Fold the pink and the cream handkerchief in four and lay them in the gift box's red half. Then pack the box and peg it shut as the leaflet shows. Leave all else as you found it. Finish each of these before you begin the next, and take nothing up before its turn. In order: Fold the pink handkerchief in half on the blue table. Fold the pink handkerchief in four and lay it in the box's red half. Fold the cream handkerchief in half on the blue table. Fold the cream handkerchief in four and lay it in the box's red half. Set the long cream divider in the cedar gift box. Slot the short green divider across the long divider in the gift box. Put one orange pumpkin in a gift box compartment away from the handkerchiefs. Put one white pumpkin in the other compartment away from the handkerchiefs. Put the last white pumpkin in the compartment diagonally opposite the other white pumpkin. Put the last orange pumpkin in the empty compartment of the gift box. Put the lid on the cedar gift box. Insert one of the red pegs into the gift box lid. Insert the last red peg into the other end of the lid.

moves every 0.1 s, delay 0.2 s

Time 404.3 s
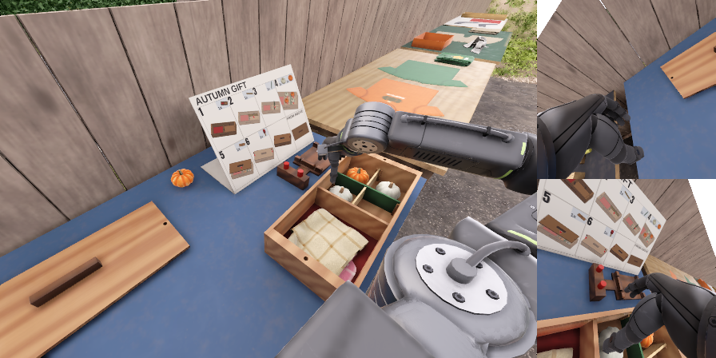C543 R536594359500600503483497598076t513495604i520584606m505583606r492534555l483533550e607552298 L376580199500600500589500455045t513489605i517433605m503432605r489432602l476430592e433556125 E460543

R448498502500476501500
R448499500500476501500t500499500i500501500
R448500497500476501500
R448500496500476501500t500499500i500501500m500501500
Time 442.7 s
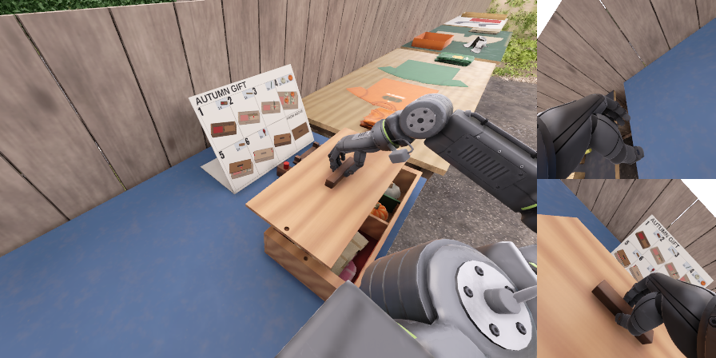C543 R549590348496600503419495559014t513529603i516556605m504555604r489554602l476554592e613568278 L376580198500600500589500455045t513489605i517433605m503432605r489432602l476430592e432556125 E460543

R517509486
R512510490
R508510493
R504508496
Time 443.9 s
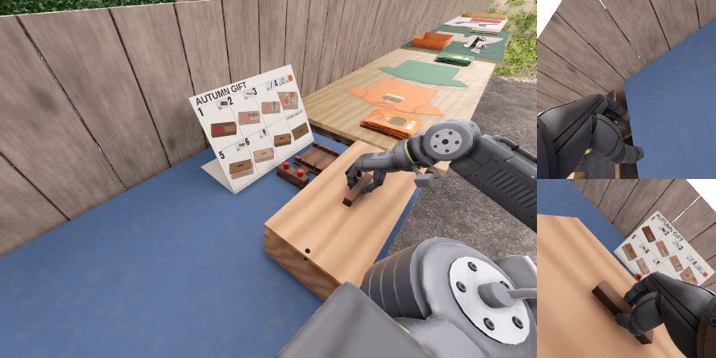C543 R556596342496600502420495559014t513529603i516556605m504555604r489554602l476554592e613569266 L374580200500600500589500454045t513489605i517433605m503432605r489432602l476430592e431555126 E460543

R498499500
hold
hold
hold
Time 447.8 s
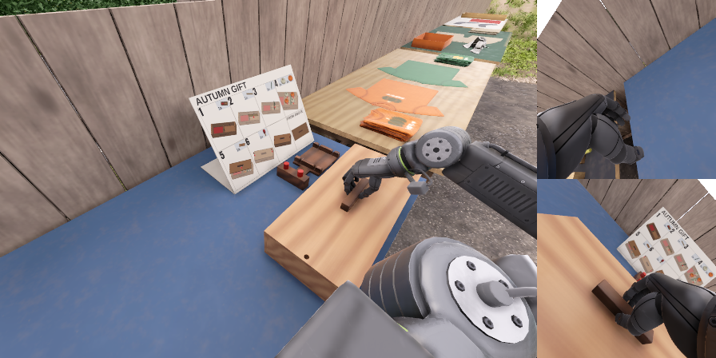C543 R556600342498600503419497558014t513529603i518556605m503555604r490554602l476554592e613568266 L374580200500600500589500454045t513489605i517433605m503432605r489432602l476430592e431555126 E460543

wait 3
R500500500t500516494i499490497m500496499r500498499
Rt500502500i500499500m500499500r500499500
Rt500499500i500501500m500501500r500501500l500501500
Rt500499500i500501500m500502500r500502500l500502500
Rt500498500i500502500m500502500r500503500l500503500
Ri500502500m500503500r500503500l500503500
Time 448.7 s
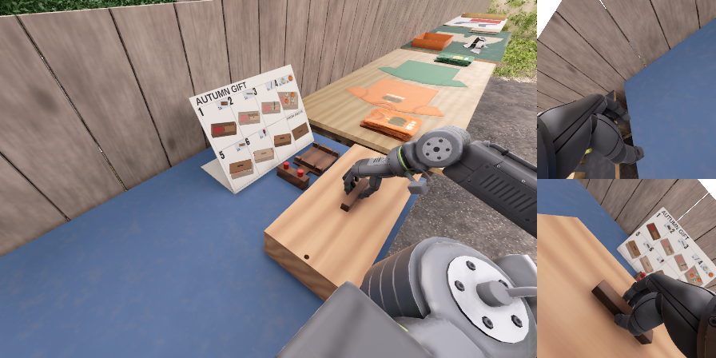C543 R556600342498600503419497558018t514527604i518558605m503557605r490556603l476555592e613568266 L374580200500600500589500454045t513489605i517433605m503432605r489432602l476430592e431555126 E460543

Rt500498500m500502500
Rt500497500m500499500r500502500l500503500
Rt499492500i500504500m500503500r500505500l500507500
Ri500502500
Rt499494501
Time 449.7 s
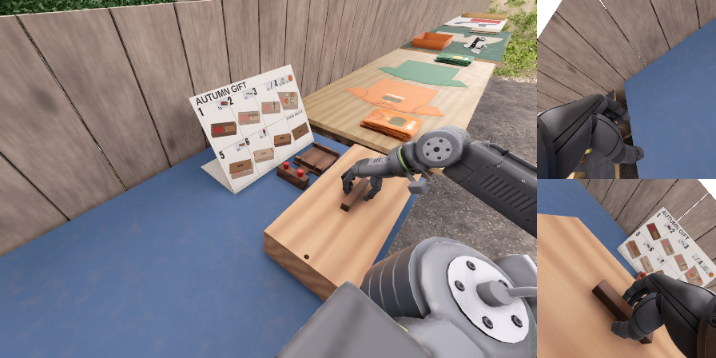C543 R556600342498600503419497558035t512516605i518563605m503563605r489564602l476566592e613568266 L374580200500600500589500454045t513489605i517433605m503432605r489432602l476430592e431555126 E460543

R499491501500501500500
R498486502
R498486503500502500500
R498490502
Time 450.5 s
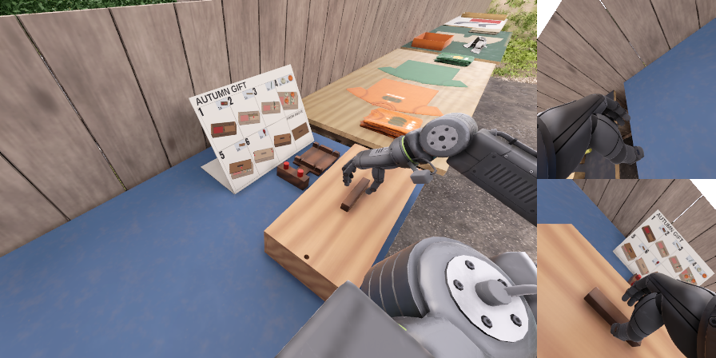C543 R555594342498600503420497560037t512514604i518564605m503565606r489565602l476567592e613567267 L374580200500600500589500454045t513489605i517433605m503432605r489432602l476430592e431555126 E460543

R491486515500502501500
R485485522
R481489526500503500500e496493535
R479493528500504500500e494494537
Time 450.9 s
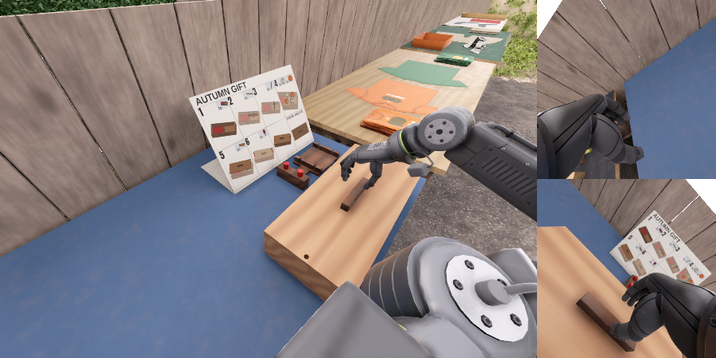C543 R553591347498600503421496561037t512514604i518564605m503565606r489565602l476567592e613565273 L374580200500600500589500454045t513489605i517433605m503432605r489432602l476430592e431555126 E460543

R477496529500504501500
R476498529501504501500
R476499529501503501500
R475499528501503500500
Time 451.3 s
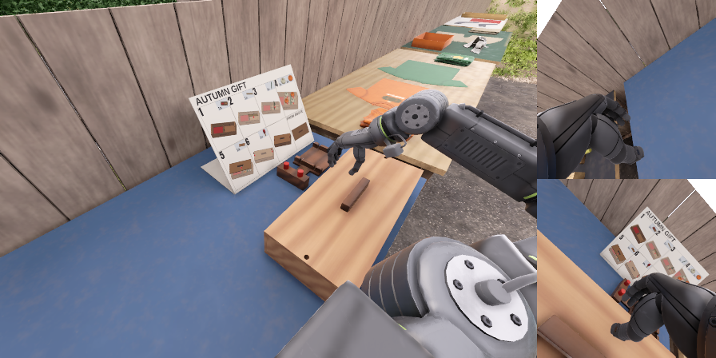C543 R545589357497600503424496564037t512514604i518564605m503565606r489565602l476567592e611562286 L374580200500600500589500454045t513489605i517433605m503432605r489432602l476430592e431555126 E460543

R475500527501503500500
R474501527501504500500
R475503526501504501500
R475506526500504501500
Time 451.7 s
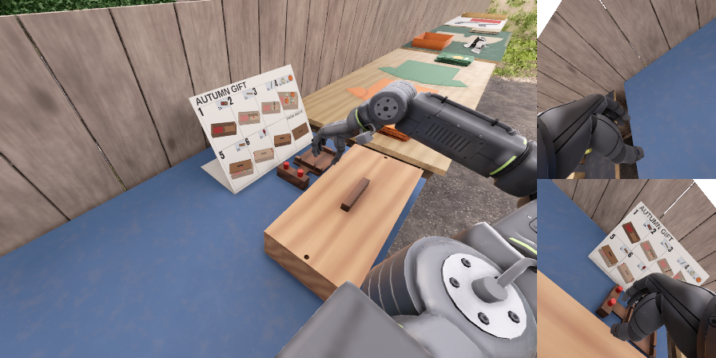C543 R535589368497600503427496568037t512514604i518564605m503565606r489565602l476567592e607559298 L374580200500600500589500454045t513489605i517433605m503432605r489432602l476430592e431555126 E460543

R476510524500503501500
R482518518501503500500
R488525512501503500500
R495530505501503501500
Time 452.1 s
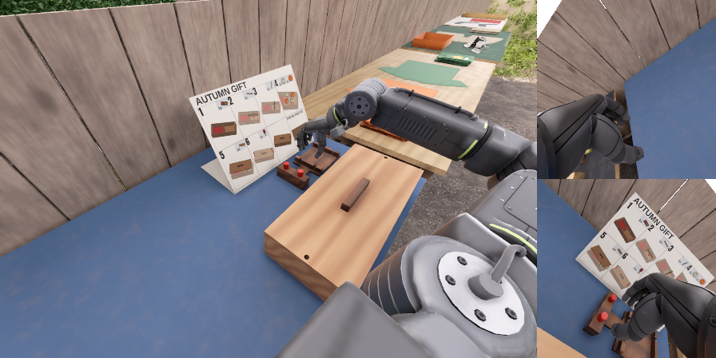C543 R528594376497600503429496571038t512514604i518564605m503565606r489565602l476567592e601557308 L374580200500600500589500454045t513489605i517433605m503432605r489432602l476430592e431555126 E460543

R498531502501503501500
R500528500
R500523499
R500517499
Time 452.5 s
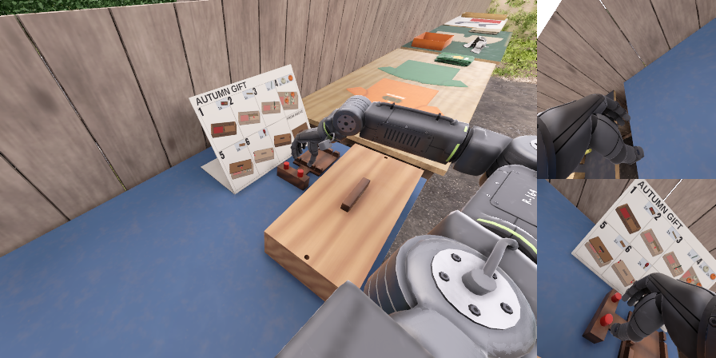C543 R527603377496600504431495573038t512514604i518564605m503565606r489565602l476567592e600557309 L374580200500600500589500454045t513489605i517433605m503432605r489432602l476430592e431555126 E460543

R500511499
hold
hold
R501500500
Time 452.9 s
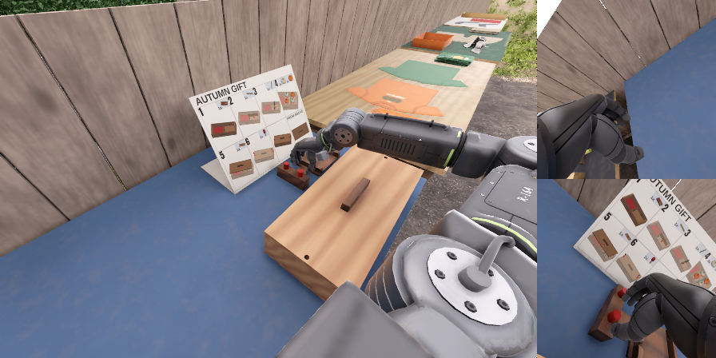C543 R527608377496600504432494573038t512514604i518564605m503565606r489565602l476567592e600557310 L374580200500600500589500454045t513489605i517433605m503432605r489432602l476430592e431555126 E460543

hold
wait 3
R500501499t500501500i500499500m500499500r500499500l501499500
R500504498r500498500l501498500
R500507498t501506499i500497499m500498499
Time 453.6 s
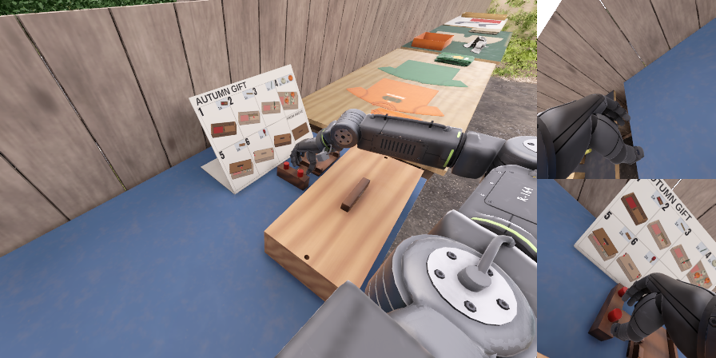C543 R527608377496600504432494573037t512514604i518564605m503565606r489565602l476567592e600557309 L374580200500600500589500454045t513489605i517433605m503432605r489432602l476430592e431555126 E460543

R500509498t500502500i500498500m500498500
R500510498t501506499i500497499m500498499r500498500l500499500
R500510499t500499500i500500501m500499500
R500508499l500499500
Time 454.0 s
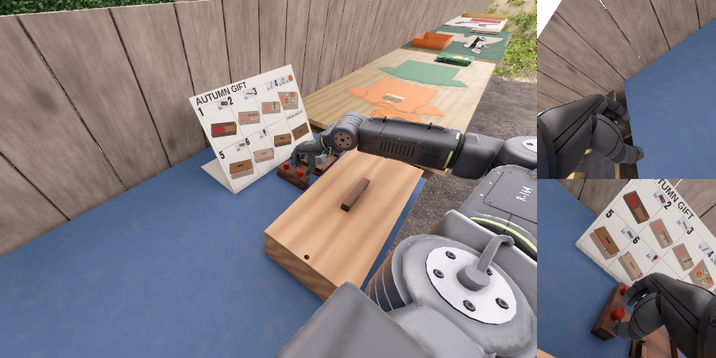C543 R527611376496600504432494573032t513518604i518562605m503563605r489564602l477565592e600557310 L374580200500600500589500454045t513489605i517433605m503432605r489432602l476430592e431555126 E460543

R501505500
hold
Ri500500499
R500500499
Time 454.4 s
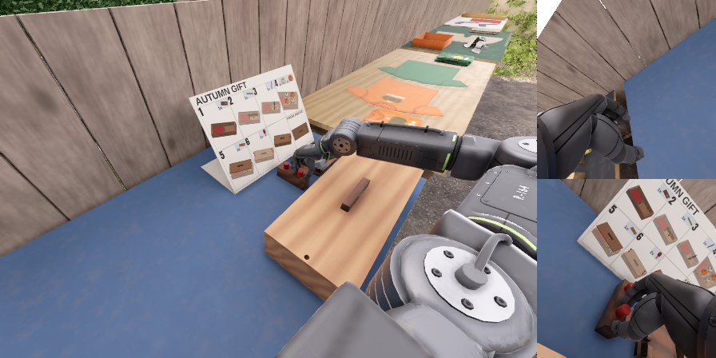C543 R527613376496600504432494573032t513517604i517562606m503562605r489562602l477564592e600557310 L374580200500600500589500454045t513489605i517433605m503432605r489432602l476430592e431555126 E460543

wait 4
Ri500499500r500497500l500497500
Rt500508499i500497500m500498500
Rt500501500i500499500r500499500l500499500
Rt500505500i500498500r500499500l500499500
Rt501516496i500491498m500495499
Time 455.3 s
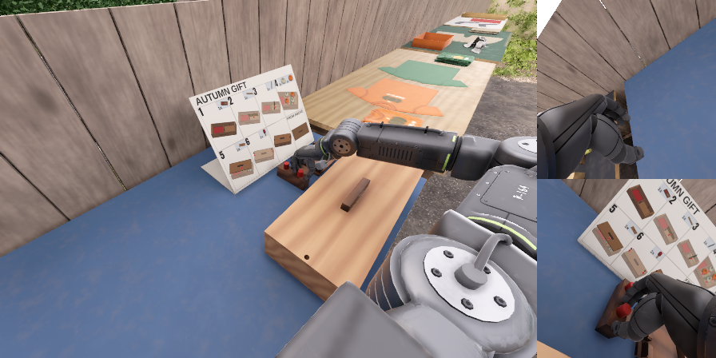C543 R527614376496600504432494573028t513520604i517560605m503561605r489560602l477562592e600557310 L374580200500600500589500454045t513489605i517433605m503432605r489432602l476430592e431555126 E460543

Rt500501500i500499500m500499500
Rt501511497i500494499m500495499
Rt499491502i500504501m500501500
Rt500495502r500497500l500497500
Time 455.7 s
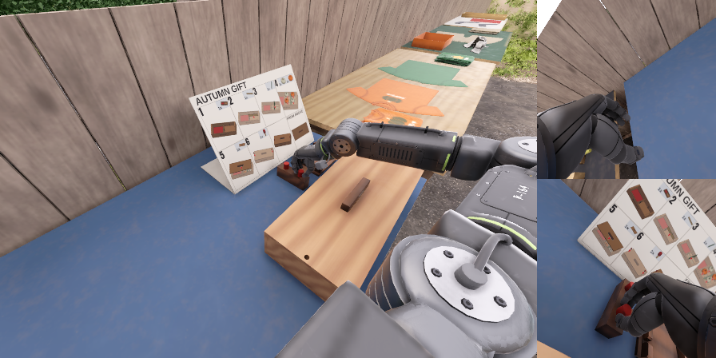C543 R527614376496600504432494573017t513528603i518556604m503558605r490559602l477561592e600557310 L374580200500600500589500454045t513489605i517433605m503432605r489432602l476430592e431555126 E460543

Rt500505499i500498500m500499500l500496500
Rt502519494i500490498m500495499l500498500
Rt500498501i500500501m500499501l500499500
Rt499494502i500502501r500496500l500496500
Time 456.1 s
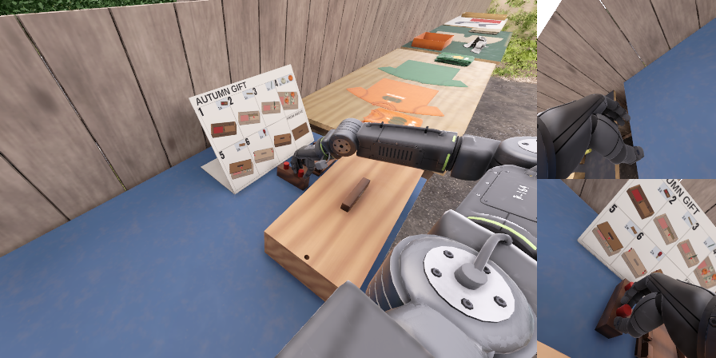C543 R527614376496600504432494573012t513531602i518554604m503557604r490556602l477558592e600557310 L374580200500600500589500454045t513489605i517433605m503432605r489432602l476430592e431555126 E460543

Rt500506498i499495499m500496499
Rt502524490i499486495m500492497r500498500l500498500
Rt503527488i500485495m500492497
Rt502521491i500488496m501492497r500497500l500497500
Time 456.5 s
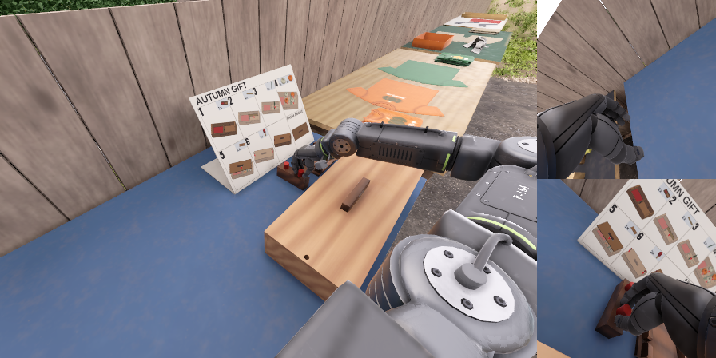C543 R527614376496600504432494573012t513530603i517553605m503556605r490553602l477555592e600557310 L374580200500600500589500454045t513489605i517433605m503432605r489432602l476430592e431555126 E460543

Ri499487495m501490496
R501500501t499517492m502486495r500496500l500496500
Rt499518490i499490496m501491497
Rt499518489i500489495
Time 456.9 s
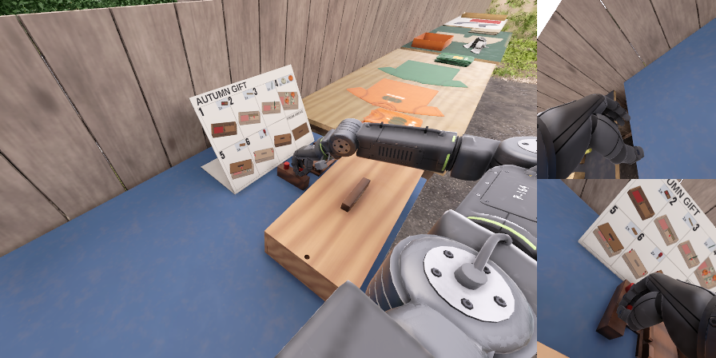C543 R526613376496600504431494573000t518540600i517548603m503554605r490551602l477552592e600557310 L374580200500600500589500454045t513489605i517433605m503432605r489432602l476430592e431555126 E460543

Rt499518489i500487495m500491497r500498500l500498500
hold
Ri500485494m500490497
Rt498516490r500499500l500499500
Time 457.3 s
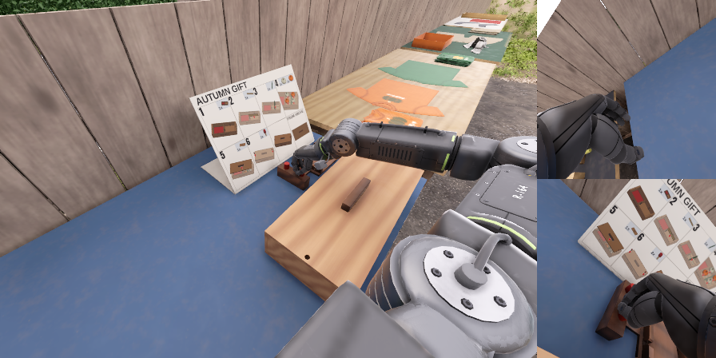C543 R527614376496600504431494573000t519544599i517549604m504553605r490548602l477550592e600557310 L375580200500600500589500454045t513489605i517433605m503432605r489432602l476430592e431555126 E460543

Ri500484494r500499500l500499500
Rt498517490m501490496
Rr500499500l500499500
Rt498516490r500498500l500499500
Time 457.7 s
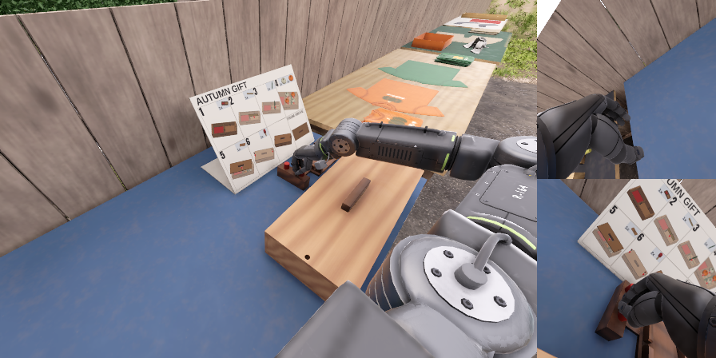C543 R527613376496600504431494573000t519544599i520549605m503552605r490547602l477548592e600557310 L375580200500600500589500454045t513489605i517433605m503432605r489432602l476430592e431555126 E460543

Rt498514491i497485493l500498500
Rt497513493i497486494m500490497
Rt497511494i497487495m500491497
R501500500500500500500
hold
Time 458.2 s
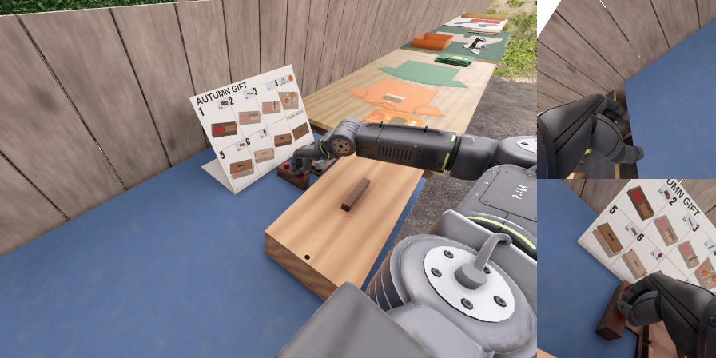C543 R526613376496600504431494573000t519544599i520549605m504552605r490545602l477547592e600557310 L375580200500600500589500454045t513489605i517433605m503432605r489432602l476430592e431555126 E460543

Rt497512493
hold
Ri498486494
Rt497509495i498488495m500492497l500501500
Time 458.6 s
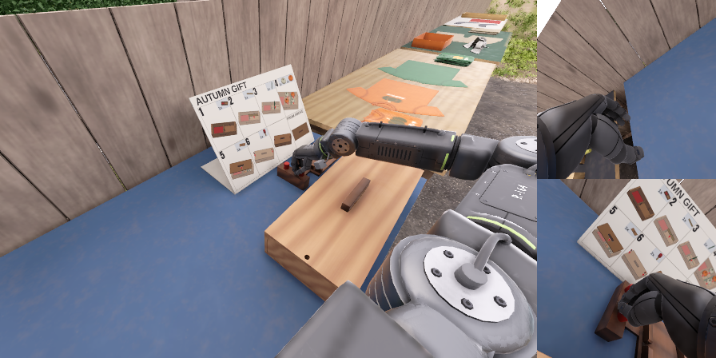C543 R526613376496600504431494572000t519544600i519549605m504552605r490545602l477546592e600557310 L374580200500600500589500454045t513489605i517433605m503432605r489432602l476430592e431555126 E460543

R504501500499501499500t495498501i498494498m500495499r500503500l500503500
Rt494484504i499503501m500501500r500508500l500505500
Rt494481504i500505501r500508500l500505500
R504501500499501500500t493481503i500504500m500501499l500506500
R503501500t493486502
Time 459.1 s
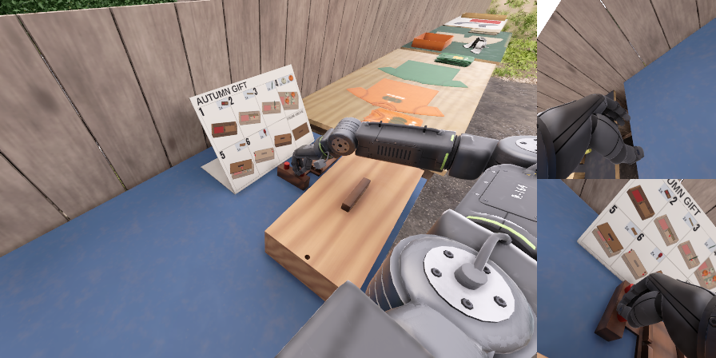C543 R527613376497600504432495573005t518535602i518551606m504553606r490551602l477551592e600557310 L374580200500600500589500454045t513489605i517433605m503432605r489432602l476430592e431555126 E460543

Rt496494501
Rt499498500i500502500m500501499r500503500l500503500
Rt501500500m500502499l500504500
hold
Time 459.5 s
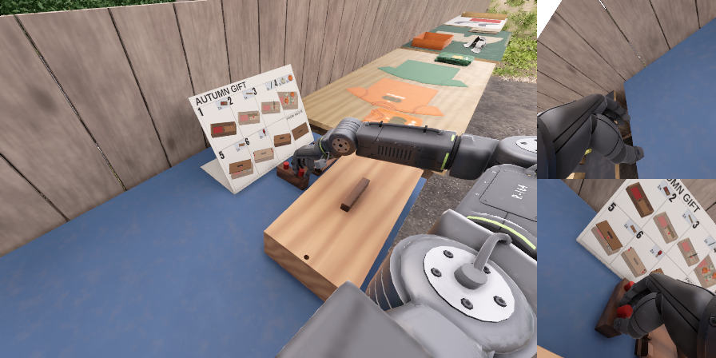C543 R527614376497600503432495573020t511522604i518554605m504555605r490554602l477555592e599557310 L374580200500600500589500454045t513489605i517433605m503432605r489432602l476430592e431555125 E460543

Rt501497500i500504500m500504500r500504500l500505500
Rm500503501
hold
Rr500502500
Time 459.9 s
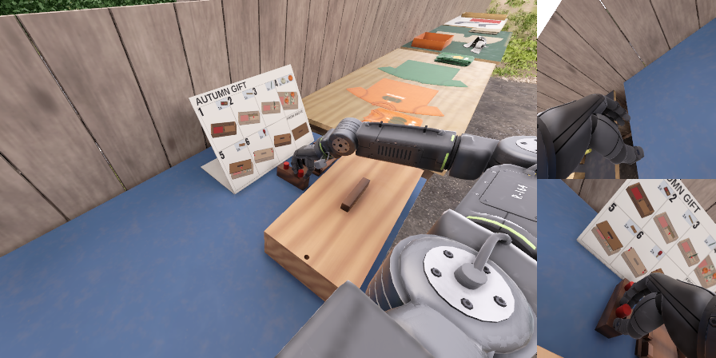C543 R527614376497600503432495573025t512520604i518558605m503558605r489558602l477561592e600557310 L374580200500600500589500454045t513489605i517433605m503432605r489432602l476430592e431555126 E460543

Rt500497500i500503500m500503500r500504500l500503500
hold
hold
hold
R500498500t500497500i500503500m500502500r500502500l500502500
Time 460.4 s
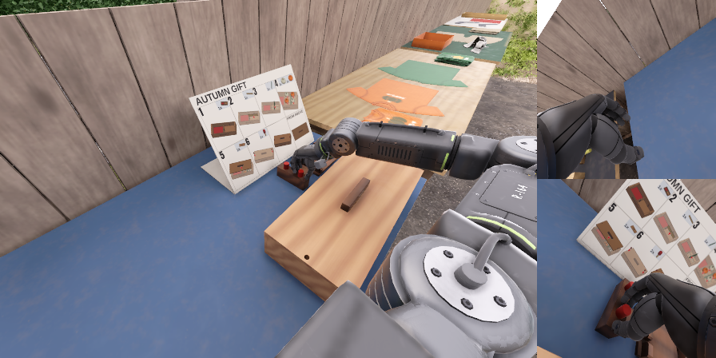C543 R527614376497600503432495573032t512517604i518561605m503562605r489563602l477564592e600557310 L374580200500600500589500454045t513489605i517433605m503432605r489432602l476430592e431555126 E460543

R500497500t500499500i499501500m500501500r500501500l500501500
R500494500t500497500i499503500m500503500r500502500l500503500
R500492499t500499500i500501500m500501500l500501500
R500489499t500498500i500502500m500502500r500502500l500502500
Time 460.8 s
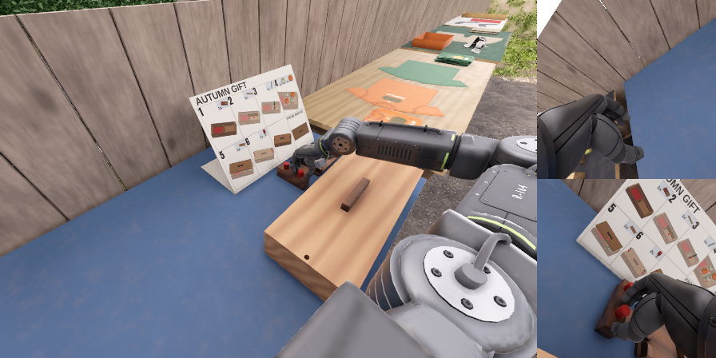C543 R527612377497600503432495573036t512515604i517564605m503564605r489564602l477566592e600557310 L374580200500600500589500454045t513489605i517433605m503432605r489432602l476430592e431555126 E460543

R500488499
R500490500t500498501i500502500m500502500r500502500l500502500
R501492500
hold
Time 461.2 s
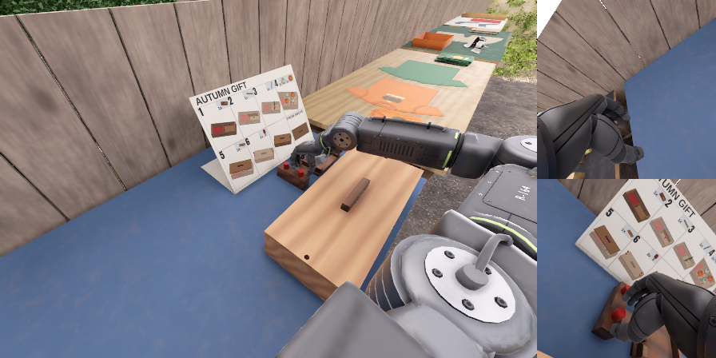C543 R527609376497600503432495573040t512513605i518566605m503566605r489566602l476568592e600556310 L374580200500600500589500454045t513489605i517433605m503432605r489432602l476430592e431555126 E460543

hold
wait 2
Rt501499500i500502500
Rt500493500i501508501m500505500r500492498l501498500
Rt500485500i502516501m501513501r501478488l503482496
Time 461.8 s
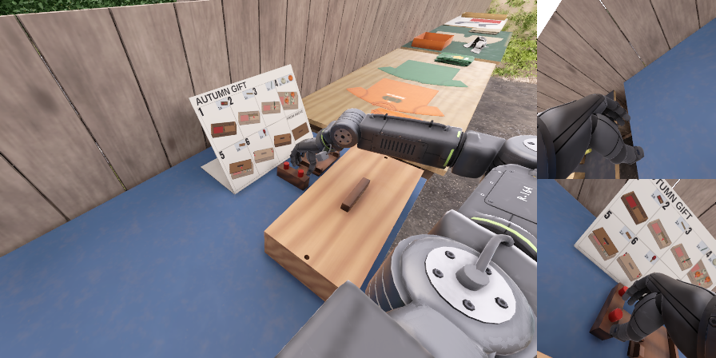C543 R527608377497600503432495573041t512512605i518566605m503566605r489567602l476568592e600556310 L374580200500600500589500454045t513489605i517433605m503432605r489432602l476430592e431555126 E460543

Rt500480499i502517500m502519501r502467467l506466481
Rt500483498i501514498m502518500r502476460l505468464
Rr501490468l502484465
Rm500505499l500497479
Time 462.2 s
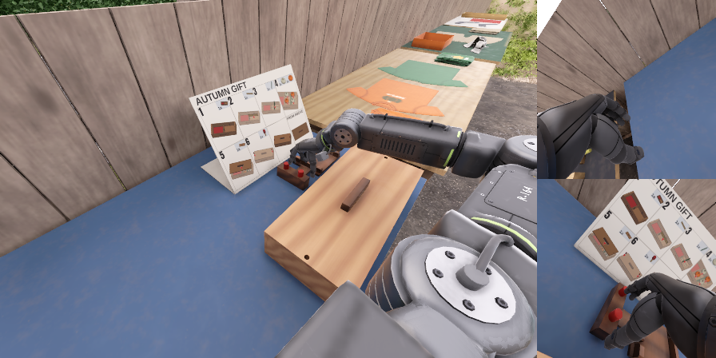C543 R527608377497600503432495573081t512492604i520586605m505586606r491533565l482532566e600556310 L374580200500600500589500454045t513489605i517433605m503432605r489432602l476430592e431555126 E460543

Rm500502499r500500495l500501491
Rt501501500i500498500m500500499r500500498l501500496
Rt501504501i500496501m500498500
Rt500503501i500498501m500499500
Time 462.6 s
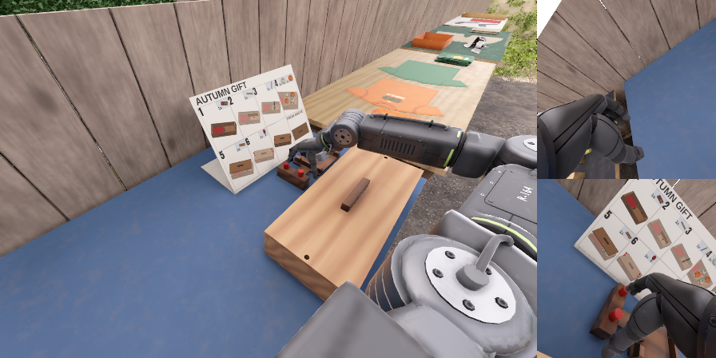C543 R527608377497600503432495573081t512490603i519588605m505589605r491534556l482533551e600556310 L374580200500600500589500454045t513489605i517433605m503432605r489432602l476430592e431555126 E460543

R500499500t500504501i500498500m500495500
Rt500511502i500495501m500496500r500500499l500500499
Rt500501500i501500500m500499500
Rt500502500i501497500m500496500
